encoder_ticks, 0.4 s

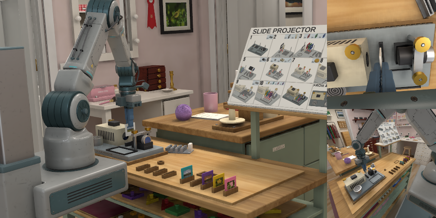R joints -17 37 12 96 -10 48 40, 547 237 129, 0 0 -100, -11 -99 0, 2. Torso joints 510. Base. Camera -792 -1128 505, 74 65 -17, 65 -76 -5
1850,2474,2183,3135,1939,2596,2502,2,510,0,0,2048

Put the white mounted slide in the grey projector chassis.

1848,2490,2179,3143,1935,2570,2503,0,510,0,0,2048
